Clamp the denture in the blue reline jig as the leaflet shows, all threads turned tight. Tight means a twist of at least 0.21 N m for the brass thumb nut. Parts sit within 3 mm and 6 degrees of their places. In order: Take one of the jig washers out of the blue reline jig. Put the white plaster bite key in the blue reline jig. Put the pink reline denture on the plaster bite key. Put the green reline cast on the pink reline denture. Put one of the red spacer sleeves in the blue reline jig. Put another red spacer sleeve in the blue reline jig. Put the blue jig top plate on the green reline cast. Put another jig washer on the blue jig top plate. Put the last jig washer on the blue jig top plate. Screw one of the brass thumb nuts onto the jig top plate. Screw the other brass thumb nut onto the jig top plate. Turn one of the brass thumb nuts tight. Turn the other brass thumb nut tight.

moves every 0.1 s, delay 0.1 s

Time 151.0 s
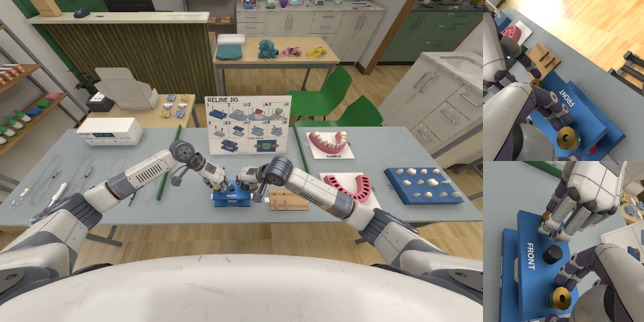C555 R507655327502600500411502545035t515522624i524572625m506572626r490540566l478540559e598616274 L475655327499600500401499512035t515478624i524428625m507428625r490460566l479461559e393604281 E500554

R500500501499445501500 L502500499501446500500e500526455
R500500501499444501500e478485534 L501500499501445500500e516538451
R499499501499443501500 L500500499500443500500
R499499500499442501500 L500500500501442500500
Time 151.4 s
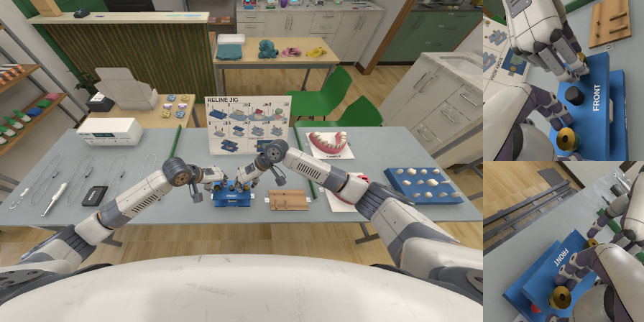C555 R507656327501600500405501468035t515522624i524572625m506572626r490540566l478540559e596606289 L476655327500600499421499439035t515478624i524428625m507428625r490460566l479461559e392613264 E500554

R499499501499442501500 L500500501501442501500
R499500501499446500500t500505500i500495500m500494500 L500500501500446501500t500496500i500505500m500504500
R500500501500454499500 L501500500500453501500
R500500500500466499500t500505500i500495500m500494500 L501500499501465501500t500496500i500506500m500504500
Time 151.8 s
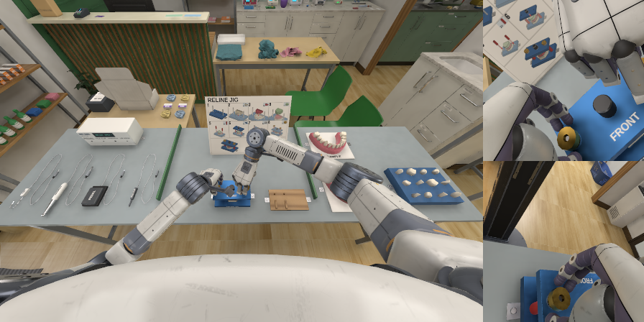C555 R507655327500600500457500410030t515524624i524569626m506569626r490540566l478540559e580601302 L476655327501600499489500401031t515476624i524431626m507431625r490460566l479461559e410628250 E500554

R500500500500479499500t500505500i500494500m500494500 L501500499500478501500t500496500i500506500m500504500
R500500500500491499500t500504500i500494500m500499499 Li500506500m500504500
R501500500500501500500t500502500i500499500 L500500500500501501500t500497500i500501499m500504500
R501500501500512500500t500506498i499497499m500495498r500500499 L500501500500512501500t500498500i499503499m500501500
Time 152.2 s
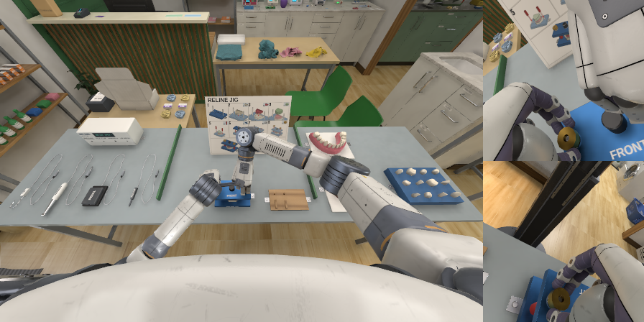C555 R507655327500600500481500402022t515528625i524565626m506566626r490540566l478540559e572598306 L476655327501600500515500401023t515473624i524436626m507435625r490460566l479461559e423633247 E500554

R501500500500524500500t501511497i499494498m500491498r500500497l500500498 L500501500500525501500t500492498i499506498m499503499r500500498l500500499
R500500500500537500500t502512496i499492497m500490497l501500497e529509486 L500500500500537500500t501486496i498509498m499505498r500500497l500500497
R500500500500548500500t503513496r500500497 L500500499500548500500t501488497i499508498m500504498r500500497
R501500500500555500500t503515496i498492498m499490497r500500497l501501498 L500500500500555500500t501488497i499509498m500504498r500500497l501500497
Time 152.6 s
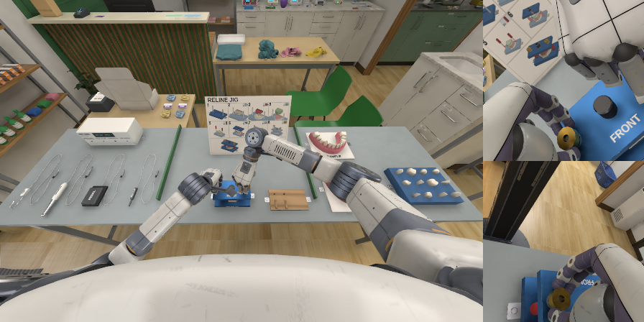C555 R507655327501600500444500417020t514530624i524564625m507565626r490540563l479540557e579600302 L476655327500600500475500403020t515471624i524436626m506436625r490460564l479461557e412629250 E500554

R501500500500558500500t503516495i498492498m499490496r500500497l500500498 L500500500499557499500t501486496i499510497m500505498r500500497
R501500500500558500500r500500497l500500498 L500500500499556499500i498510497r500500497l501499498
R501500500501557501500t502515495r500500497l500500498 L499500500499556499500r500500497l500500498
R500500499501556501500e519519461 L499500500500556499500l500500498e496478537
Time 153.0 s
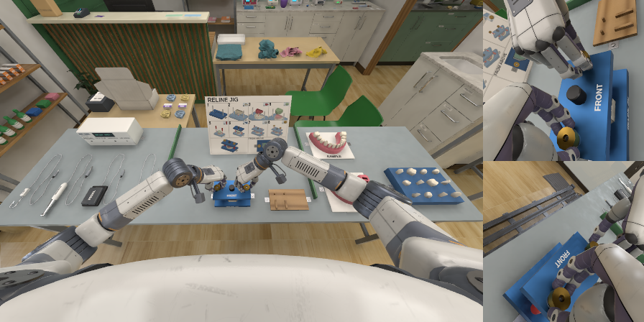C555 R507655327501600499403501474019t515530624i524564625m506564625r490540560l479540555e595606290 L476655327499600500418499443019t515471624i524436626m506436624r490460561l479460555e392614263 E500554

R500500499501556500500m500491497r500501497l500501498e504529457 L500500500500556499500r500499497l500500498
R500500500501558500500 L500500500499557500500
R500500500501559500500 L500500500499558500500
R500500500501558500500r499501499l500501499 L500500501500558500500r499499499l500499499
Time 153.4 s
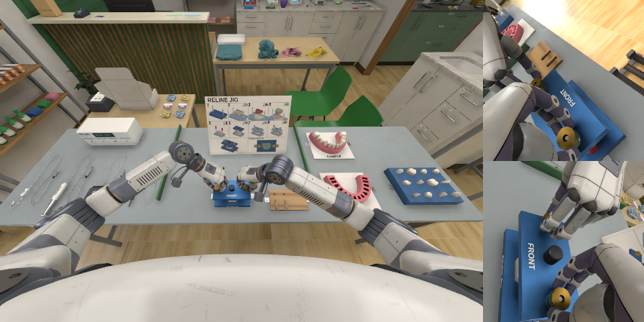C555 R507656327501600499420501560019t515530624i524564625m506564625r491541557l479541552e597616273 L476655327499600500405499530020t515471624i524436626m506436625r491459557l479460552e395607279 E500554

R500499500501558500500 L500500501500558500500
R500499500501556500500t500509497i499495498m500495498r500501500 L500500500500555500500t501491498i499506499m500503499
R500499500501548500500t500502500i500499500m500499500r501500500l500499500 L500500500500546500500t500499500i500501500m500501500r501500500l500501501
R500499500500536499500t500499500i500502500m500502500r501499500l500499501 L500500500500535500500t500502500i500498500m500498500e521487523
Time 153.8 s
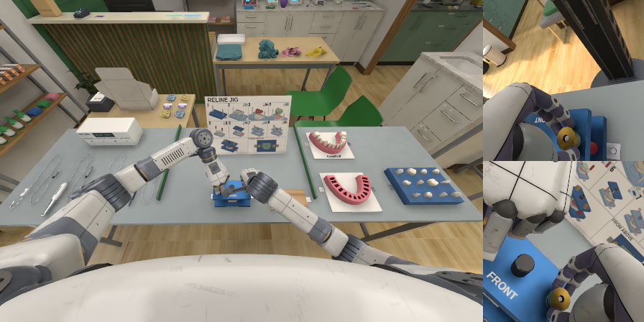C555 R507656327499600500488500599020t515529624i524564625m506564626r490542556l478542551e580630260 L476655327500600500456500590020t515471624i524436626m506436625r490459557l478459552e408603295 E500554

R500499500500523499500t500497500i500504500m500504500 L500500500500522501500t500503500i500496500m500496500
Rt500494500i500507500m500508500r500499502l500500501 L500500501500510501500t500506500i500493500m500493500r500501502l501500501e505491509
R499500500500500500500t500493500i500506500m500506500l501499504 L501500500500500500500m500493500r500502503l500500502
R499500500500490500500t500496500r499500505l500499503 L500500500500490500500m500496500r499501505l500500504
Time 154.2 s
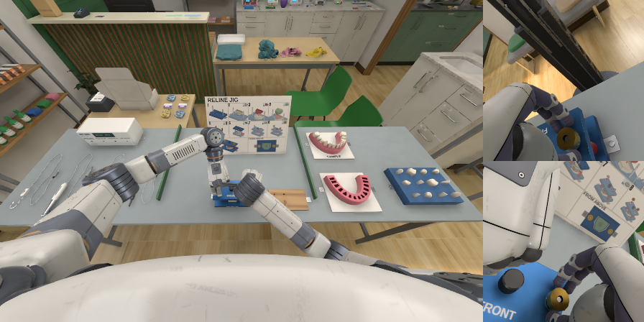C555 R507655327500600500516500599028t515526624i524569625m506569626r491541557l478541552e568633256 L476655327500600500482500598028t515475624i524431626m506432625r491459557l478460553e414599302 E500554

R500500500500477500500i499500500r499499504l500500503 L500501500500477500500
R500500500500464500500l500500503 L500500500500464500500l500500503
R501500500500452500500r500500502l500500502 L500500499500452500500r500500502
R500500500500445500500r500500502l500500502 L500500499500446499500r500500502l500500502
